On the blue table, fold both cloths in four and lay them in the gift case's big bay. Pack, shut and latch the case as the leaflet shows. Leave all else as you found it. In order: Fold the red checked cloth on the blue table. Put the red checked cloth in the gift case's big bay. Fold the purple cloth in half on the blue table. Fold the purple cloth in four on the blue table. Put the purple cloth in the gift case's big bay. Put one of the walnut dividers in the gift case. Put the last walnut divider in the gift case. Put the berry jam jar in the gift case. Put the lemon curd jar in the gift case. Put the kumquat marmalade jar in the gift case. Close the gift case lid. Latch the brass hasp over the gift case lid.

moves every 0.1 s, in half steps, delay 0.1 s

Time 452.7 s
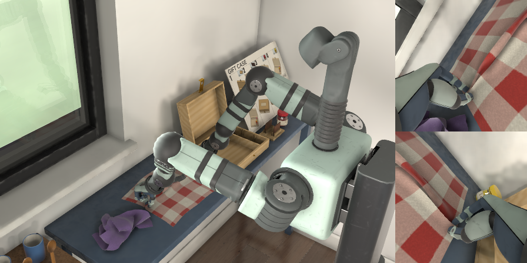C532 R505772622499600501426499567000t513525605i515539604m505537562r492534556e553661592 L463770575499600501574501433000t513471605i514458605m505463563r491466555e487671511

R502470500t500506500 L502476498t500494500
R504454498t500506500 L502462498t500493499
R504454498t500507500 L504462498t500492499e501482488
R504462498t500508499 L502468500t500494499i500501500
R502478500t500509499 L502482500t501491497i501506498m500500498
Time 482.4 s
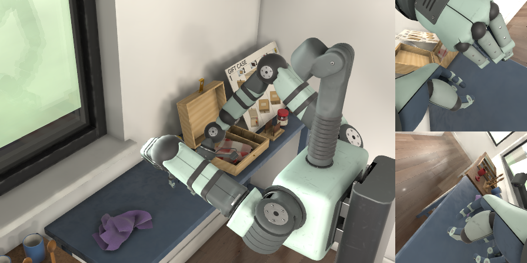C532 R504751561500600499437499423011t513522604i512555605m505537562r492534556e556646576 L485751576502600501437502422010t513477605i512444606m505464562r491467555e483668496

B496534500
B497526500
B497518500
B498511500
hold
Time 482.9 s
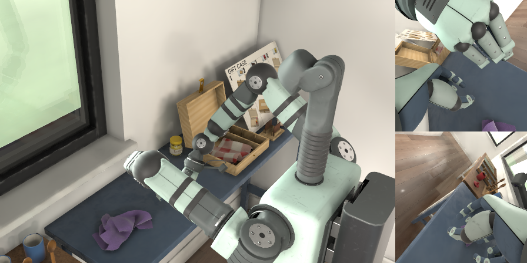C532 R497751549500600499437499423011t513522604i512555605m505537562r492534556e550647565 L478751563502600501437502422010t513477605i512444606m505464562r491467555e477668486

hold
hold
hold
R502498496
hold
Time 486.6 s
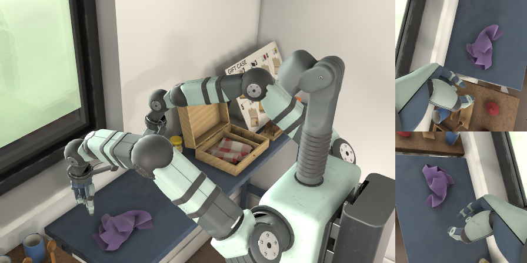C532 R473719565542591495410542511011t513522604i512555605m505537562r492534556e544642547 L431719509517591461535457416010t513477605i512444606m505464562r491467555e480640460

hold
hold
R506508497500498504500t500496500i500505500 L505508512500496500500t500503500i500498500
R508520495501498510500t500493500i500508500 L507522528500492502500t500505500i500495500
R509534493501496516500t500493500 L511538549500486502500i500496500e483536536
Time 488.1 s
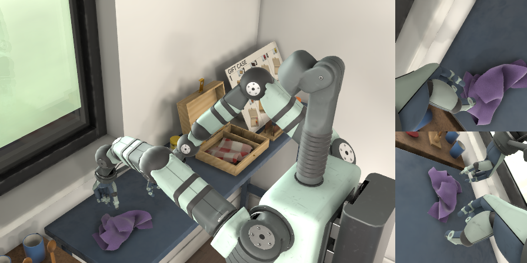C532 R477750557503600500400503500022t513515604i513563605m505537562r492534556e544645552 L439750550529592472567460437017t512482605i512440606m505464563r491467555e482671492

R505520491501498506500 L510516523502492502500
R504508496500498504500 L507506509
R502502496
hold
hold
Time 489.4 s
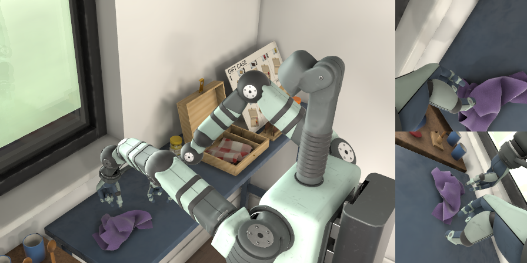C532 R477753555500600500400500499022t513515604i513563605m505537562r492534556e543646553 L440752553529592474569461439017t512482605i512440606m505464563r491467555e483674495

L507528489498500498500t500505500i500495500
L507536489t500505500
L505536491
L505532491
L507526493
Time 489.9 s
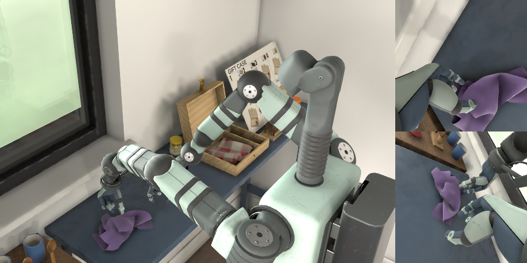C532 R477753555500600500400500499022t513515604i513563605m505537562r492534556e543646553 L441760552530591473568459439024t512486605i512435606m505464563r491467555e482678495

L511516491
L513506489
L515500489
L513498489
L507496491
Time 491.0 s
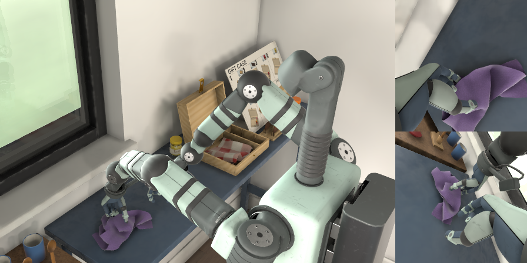C532 R477753555500600500400500499022t513515604i513563605m505537562r492534556e543646553 L444764549530592473569460439022t512485605i512437606m505464563r491467555e480676493

Lt500495500i500507500
Lt500496500i500507500
Lt500496500i500507500
Lt500495500i501507500
Li501507500
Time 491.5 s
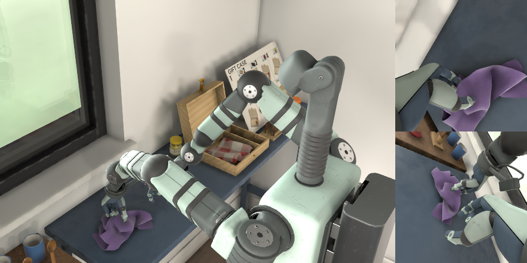C532 R477753555500600500400500499022t513515604i513563605m505537562r492534556e543646553 L444764549530592473569460439010t513477605i513447606m505464563r491467555e480676493

Lt500495500i501507500
Lt500495500i501507500
Lt500495500i501507499
Lt500495500i501507498
Lt500495500i501506498
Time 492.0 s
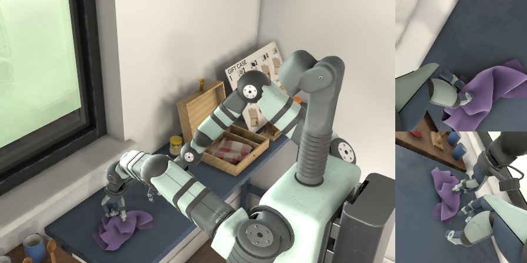C532 R477753555500600500400500499022t513515604i513563605m505537562r492534556e543646553 L444764549530592473569460439000t513470605i514457606m505464563r491467555e480676493

Lt500494500
Lt500493500
Lt500491499
Lt501492497m500500499
Lt501488495i501510496m500500498r500499498
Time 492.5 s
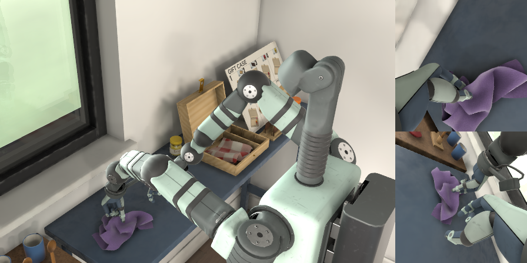C532 R477753555500600500400500499022t513515604i513563605m505537562r492534556e543646553 L444764549530592473569460439000t512468606i514456606m505464563r491467555e480676493

Lt502487495i502512496m500500497r500500497
Li502511496m500500497
Lm500500497r500500498
Lt501487496m500500497r500500498
Lr500500498
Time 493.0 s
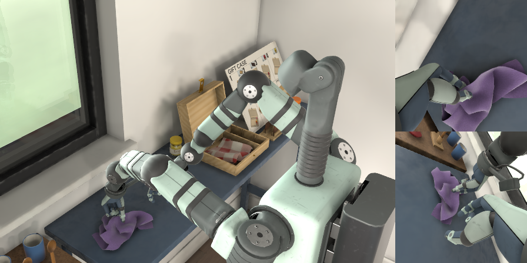C532 R477753555500600500400500499022t513515604i513563605m505537562r492534556e543646553 L444764549530592473569460439000t512468605i515457606m505464558r491466552e480676493

Lm500500497r500500498
Lr500499498
Lm500500498r500499498
L502496498m500500498r500499498
Lm500499498
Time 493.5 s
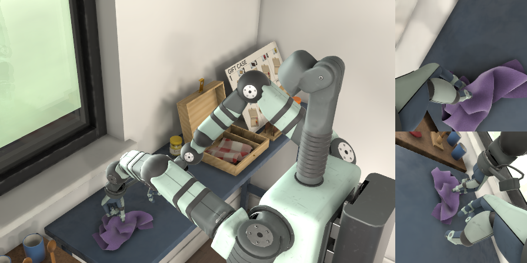C532 R477753555500600500400500499022t513515604i513563605m505537562r492534556e543646553 L444764549530592473569460439000t512468606i515457606m505464555r491466549e480676493

Lr500499499
Lm500499499r500499499
L502496498r500499499
hold
L504492498
L504484498
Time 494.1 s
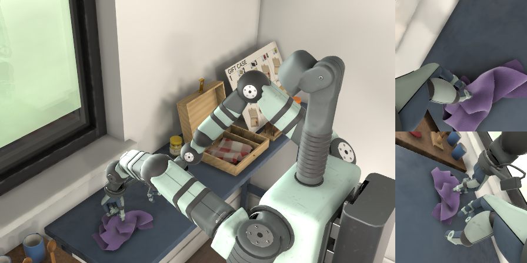C532 R477753555500600500400500499022t513515604i513563605m505537562r492534556e543646553 L444763549530591473569460439000t512468606i515457606m505462553r491464547e480675493

L502472500
L502460498
L502454498
L502458498
L502470498
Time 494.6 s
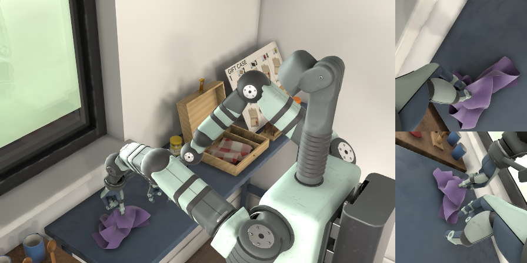C532 R477753555500600500400500499022t513515604i513563605m505537562r492534556e543646553 L444754549530592473569460439000t512468606i515457606m505462553r491464547e481668491

L502486498
hold
hold
hold
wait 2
L504484496
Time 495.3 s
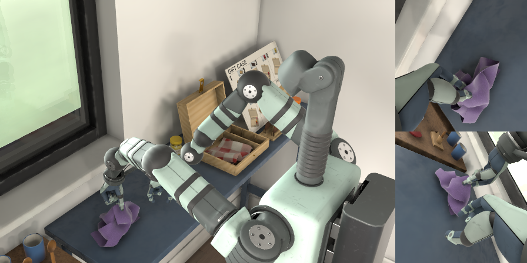C532 R477753555500600500400500499022t513515604i513563605m505537562r492534556e543646553 L444751549530592473569460439000t512468606i515457606m505462553r491464547e482667491

L505468491504502504500
L505448486507506507500
L506432481509506509500
L506426479511508511500
L506426477511508511500e497446450
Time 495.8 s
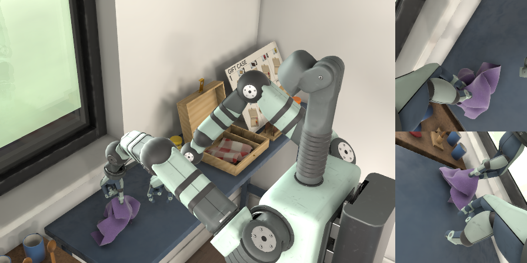C532 R477753555500600500400500499022t513515604i513563605m505537562r492534556e543646553 L445739546524594478568467435000t512468606i515457606m505462553r491464547e482653482

L506424475511510511500
R500498500 L505426471513510511500
L505428469513510511500
L505434469513510511500
L504448478511508509500
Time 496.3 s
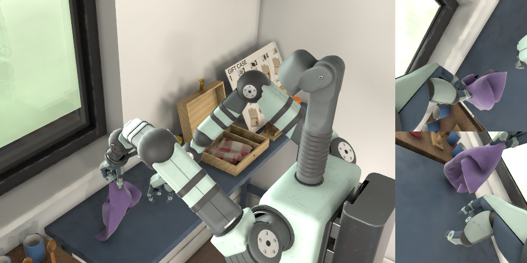C532 R477753555500600500400500499022t513515604i513563605m505537562r492534556e543646553 L445719539511599488564483425000t512468606i515457606m505462553r491464547e483639464

L503464486507506505500
L501482492
L502494498
L504500500500500500500
hold
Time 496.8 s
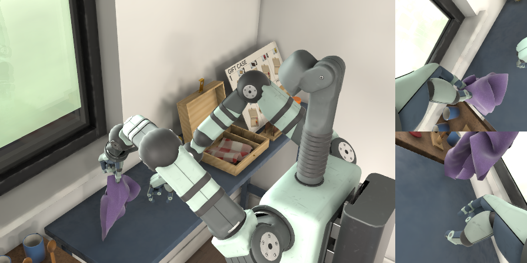C532 R477753556500600500400500499022t513515604i513563605m505537562r492534556e543646553 L445713536507599492562489422000t512468606i515457606m505462553r491464547e484636460

hold
hold
hold
hold
L500500502
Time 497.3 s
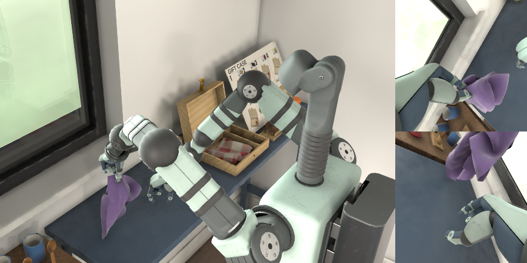C532 R477753555500600500400500499022t513515604i513563605m505537562r492534556e543646553 L445713536507599492562489422000t512468606i515457606m505462553r491464547e484636460

hold
hold
hold
hold
hold
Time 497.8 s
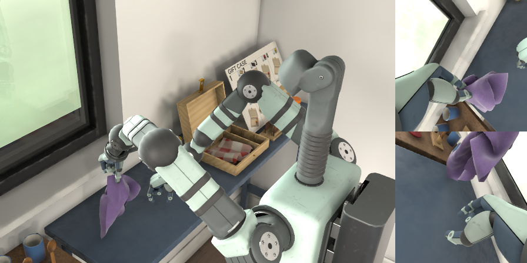C532 R477753555500600500400500499022t513515604i513563605m505537562r492534556e543646553 L445713537507599492562489422000t512468606i515457606m505462553r491464547e484636460

hold
hold
hold
hold
hold
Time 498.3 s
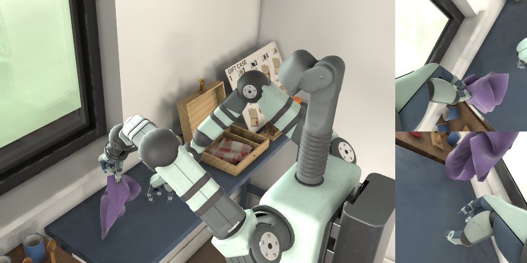C532 R477753555500600500400500499022t513515604i513563605m505537562r492534556e543646553 L445713537507599492562489422000t512468606i515457606m505462553r491464547e484636460

hold
hold
hold
hold
hold
R502498500498498504500
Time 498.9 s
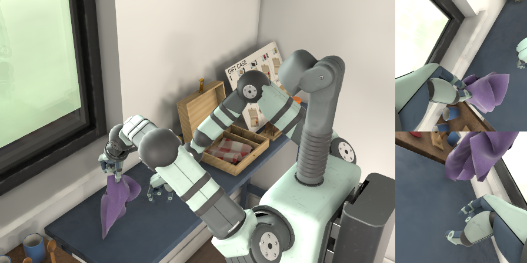C532 R477753555500600500400500499022t513515604i513563605m505537562r492534556e543646553 L445713537507599492562489422000t512468606i515457606m505462553r491464547e484636460

R500496502497494508500
R497494506493488515500
R495494509492484519500
R493494511490482523500
R493492509490480525500
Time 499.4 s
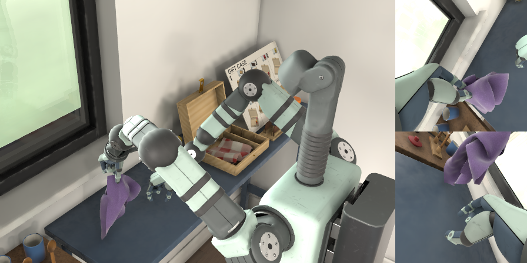C532 R475752557488599494401487489022t513515604i513563605m505537562r492534556e545650562 L445713537507599492562489422000t512468606i515457606m505462553r491464547e484636460

R493492509490480525500
R493494511490480525500
R493494509490480525500
R493492509490480525500
R491492511490480525500
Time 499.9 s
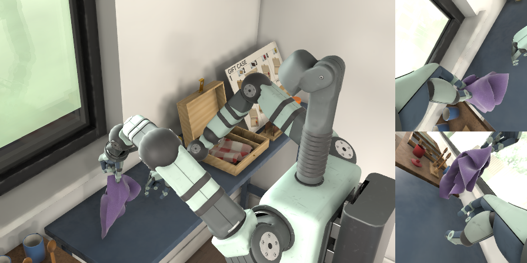C532 R471750559467592480411463474022t513515604i513563605m505537562r492534556e549661575 L445713537507599492562489422000t512468606i515457606m505462553r491464547e484636460

R491494511490482525500
R493494509488482525500
R493494509490480525500
R491494509490480525500
R491494509490482525500
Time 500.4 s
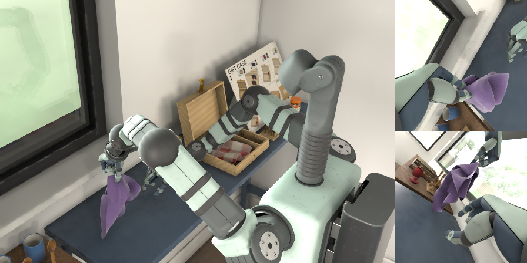C532 R468748561452580464428441463022t513515604i513563605m505537562r492534556e551678583 L445713537507599492562489422000t512468606i515457606m505462553r491464547e484636460

R491496509490482525500 L502498498
R491496507490480525500
R493494507490480523500
R493494507492484521500e506626479
R494496505495488516500e503612466
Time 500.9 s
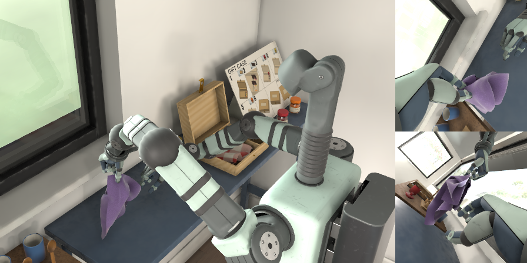C532 R464746562444563446452422459022t513515604i513563605m505537562r492534556e552706582 L445713537507599492562489422000t512468606i515457606m505462553r491464547e484636460

R501500508497494510500
R504500504
hold
hold
hold
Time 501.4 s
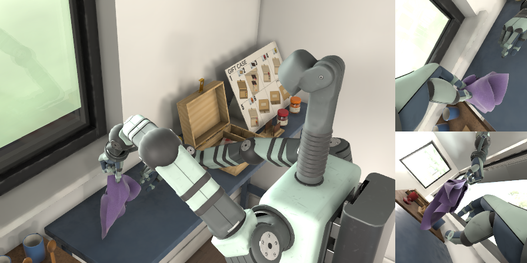C532 R463746564442558442459418459022t513515604i513563605m505537562r492534556e552717577 L445713537507599492562489422000t512468606i515457606m505462553r491464547e484636460

hold
R503494488504502504500t500502500i500499500
R507494483511504505500t500503500i500498500e498454522
R512494479517506507500t500507499i501494499m500500499r500500498e499412534
R518496480523510508500t499500500i500501500m500500501r500499500
R522496478527512510500t500504500i500497500m500499500r500500499
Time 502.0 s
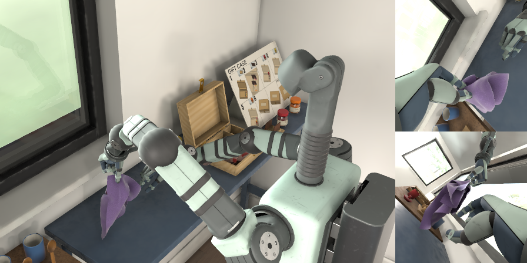C532 R464746561438561451460421453017t513519604i513560605m505537562r492534555e551699583 L445713537507599492562489422000t512468606i515457606m505462553r491464547e484636460

R522498472529512509500t500498501i500501501m500500501r500500501e497416508
R519500470531512509500
R520500472531512507500t500498500i500501500
R515498470531512507500
R511498471531512509500
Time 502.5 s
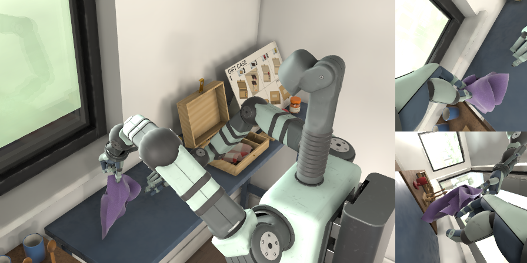C532 R469746556428566478459434437018t513518605i513561605m505537563r492534555e550678582 L445713537507599492562489422000t512468606i515457606m505462553r491464547e484636460

R507498469531512509500
R505496467531512509500
R503494466531512509500
R499494468531512509500
R499494468531512509500
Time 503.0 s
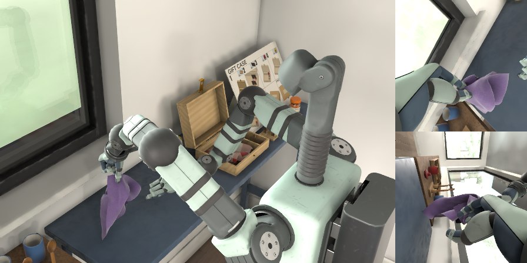C532 R470746550422562504456450425019t512518604i513561605m505537563r492534555e546670577 L445713537507599492562489422000t512468606i515457606m505462553r491464547e484636460

R499496468531512509500
R499496468529512509500
R497496468531514509500
R493494470531514511500
R487494473531514509500
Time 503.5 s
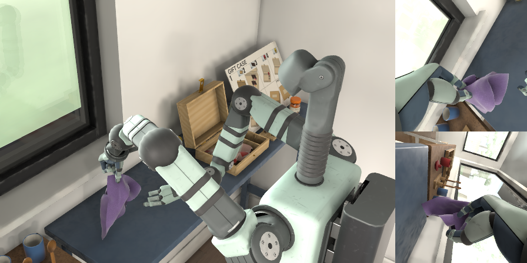C532 R469744542419550531450470419019t512518604i513561605m505537563r492534555e541666568 L445713537507599492562489422000t512468606i515457606m505462553r491464547e484636460

R482496476531514509500
R476494478531512509500
R476494480529512507500
R478492484527512508500e488506479
R485494487521510506500e493512493
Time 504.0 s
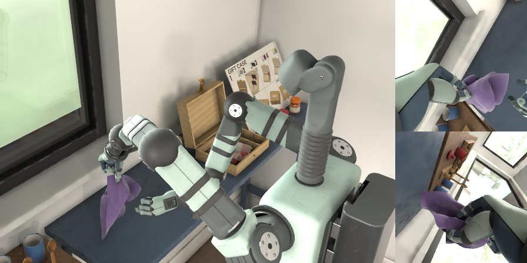C532 R463742536421528554442491419019t512518604i513561605m505537563r492534555e534666557 L445713537507599492562489422000t512468606i515457606m505462553r491464547e484636460

R491496493512506505500e496512498
R498496498506502503500
hold
hold
hold
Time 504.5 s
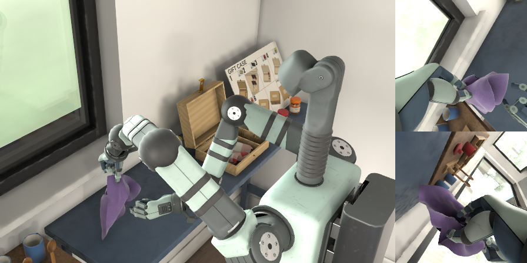C532 R461741535422521559439496421019t512518604i513561605m505537563r492534555e533667556 L445713537507599492562489422000t512468606i515457606m505462553r491464547e484637460

hold
R502500500
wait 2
R498500504502498502500
R491500509502496502500
R487500511502494504500
R485500515503494506500
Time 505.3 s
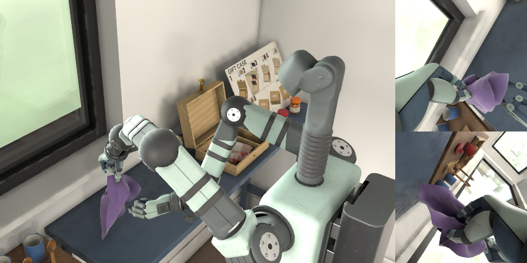C532 R459741537421519558441497419019t512518604i513561605m505537563r492534555e533668555 L445713537507599492562489422000t512468606i515457606m505462553r491464547e484637460

R485500513502494504500
R489498511502494502500
R497498506502496502500
hold
hold
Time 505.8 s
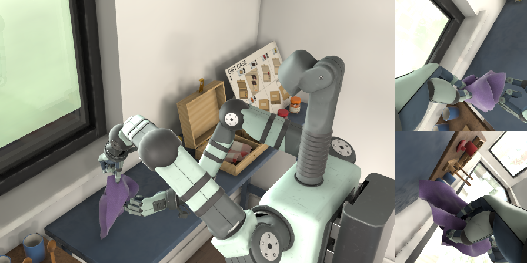C532 R455742539417516554445497417019t512518604i513561605m505537563r492534555e531669553 L445713537507599492562489422000t512468606i515457606m505462553r491464547e484637460

hold
hold
hold
hold
hold
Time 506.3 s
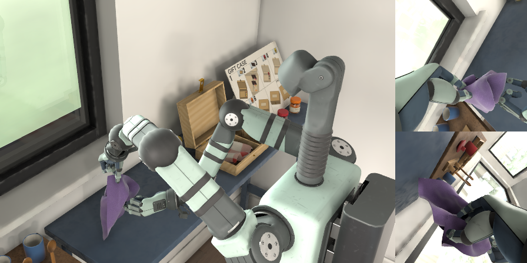C532 R456742539417516554445497417019t512518604i513561605m505537563r492534555e531669553 L445713537507599492562489422000t512468606i515457606m505462553r491464547e484636460

hold
hold
hold
hold
hold
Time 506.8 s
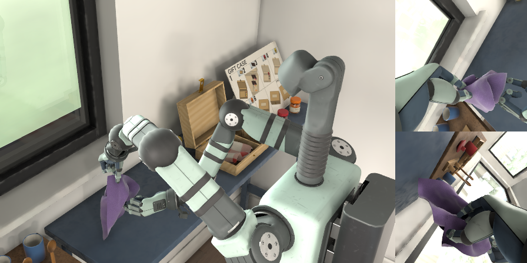C532 R456741539417516554445497417019t512518604i513561605m505537563r492534555e531669553 L445713537507599492562489422000t512468606i515457606m505462553r491464547e484637460

hold
R502498504t500503500i500498500
R503500510t500505500i500496500
R503500512t500505500i500496500
R503500510t500504500i500496500
Rt500504500i500496500
Rt500504500i500496500
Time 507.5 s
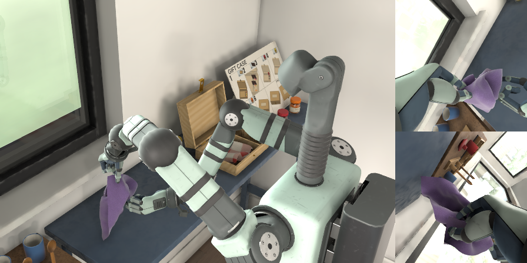C532 R455742541417516554445497417011t513523604i513557605m505537563r492534555e532669554 L445713537507599492562489422000t512468606i515457606m505462553r491464547e484637460

Rt500504500i500496500
Rt500504500i500496500
Rt500504500i500496500
Rt500504500i500495500
Rt500504500i501495500
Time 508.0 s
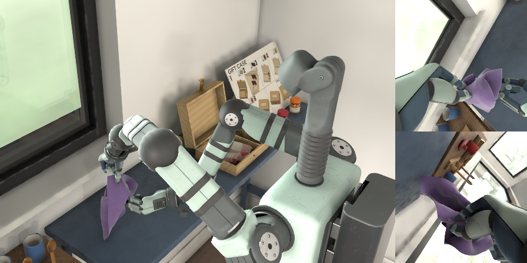C532 R455742541417516554445497417001t513530604i513550605m505537563r492534555e532669554 L445713537507599492562489422000t512468606i515457606m505462553r491464547e484636460

Rt500504500i501495500
Rt500504500i501495500
Rt499504500i500495500
Rt499504500i500495499
R508500501t500505500i501494498
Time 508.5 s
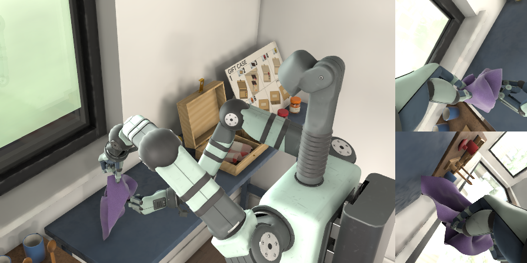C532 R455742541417516554445497417000t512534605i514544606m505537563r492534555e532669554 L445713537507599492562489422000t512468606i515457606m505462553r491464547e484636460

R520502502t500506499e501508508
R532504503e504514518
R537504505t501512497i501492497m500500498r500500499
R533504505t502515496i502489496m500500497r500500497
R520502502 L504498500500500502500
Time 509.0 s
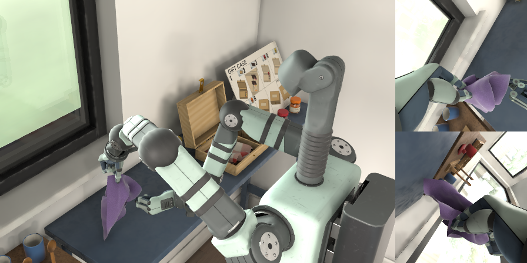C532 R462743543418516554445497417000t511534606i514541605m505537562r492534555e532671555 L445713537507599492562489422000t512468606i515457606m505462553r491464547e484636460

R508500499500500502500t502516495i501489495m500500497
Rt501502499i496502501m500500497r500500498
Rm500500499r500501500 L502498500
Rm500499502r500500501
Rr500500503
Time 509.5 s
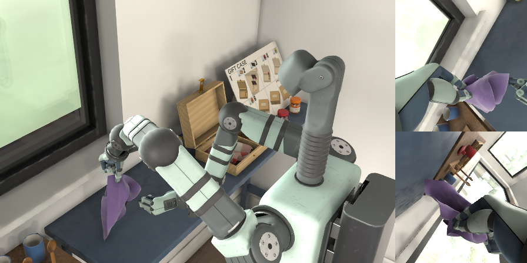C532 R463743543418516554445497417000t509535605i515542605m505537559r492534552e531672554 L445713537506599492562490422000t512468606i515457606m505462553r491464547e484636461

Rm500500503
hold
Rt504502499r500500501
Rt503502499
hold
Rt503503499
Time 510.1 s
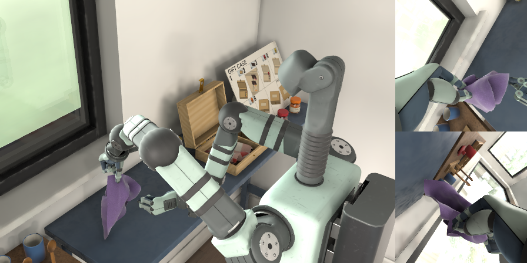C532 R463743543418516554445497417000t509535604i515541605m505537562r492534555e531672554 L445713537506599492562490422000t512468606i515457606m505462553r491464547e484636461

Ri500499500
Rr500500499
Rt503504499m500500499
Rt503505499i501497499m500500498r500500498
Ri501498499 L502496500
Rt503499500i500503501 L500488500
R502494500t503489500i499513501m500500502r500500501 L498476502
R500482498502502502500t503483500i498519501r500500502 L496462504
R496466496502504504500i498515500 L495448507
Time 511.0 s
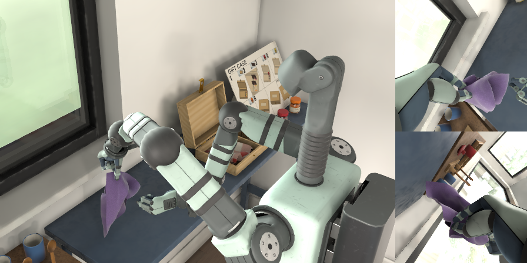C532 R463742543418515555444497417000t511530604i515548606m505537561r492534554e531671554 L444710537506599492562489422000t512468606i515457606m505462553r491464547e485636460

R491448495505504506500 L493440509
R489434495505506508500t500497500i499502499e518456504 L493440509
R488430495507508509500e523458512 L493438509
R486430495509510511500e521466512 L491438509
R483436493511512515500t501501500i500499500e512480505 L491438507
